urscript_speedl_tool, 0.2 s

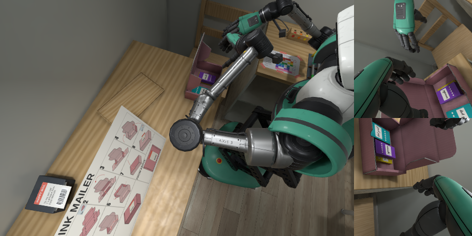R 305 601 679, -21 89 39, -90 -3 -43, 96, tips 15 -13 123, 21 105 124, 4 107 125, -13 107 121, -28 104 103. L 215 531 487, -32 94 11, -22 4 -97, 67, tips 15 -6 125, 21 -87 126, 4 -87 125, -13 -88 122, -27 -86 110. Base. Camera 1570, 2 93 37, 100 -2 0

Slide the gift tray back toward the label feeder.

speedl(in_tool([0.000, 0.000, 0.000, 0.00, 0.00, 0.00]), a=5) # right
rq_move(0) # right
set_thumb([0.000, 0.000, 0.000]) # right
set_index([0.000, 0.000, 0.000]) # right
set_middle([0.000, 0.000, 0.000]) # right
set_ring([0.000, 0.000, 0.000]) # right
set_little([0.000, 0.000, 0.000]) # right
speedl(in_tool([-0.154, 0.031, -0.150, -0.25, 0.15, -0.48]), a=5) # left
rq_move(78) # left
set_thumb([0.000, 0.000, 0.000]) # left
set_index([0.000, 0.000, 0.000]) # left
set_middle([0.000, 0.000, 0.000]) # left
set_ring([0.000, 0.000, 0.000]) # left
set_little([0.000, 0.000, 0.000]) # left
set_base([0.000, 0.000, 0.00])
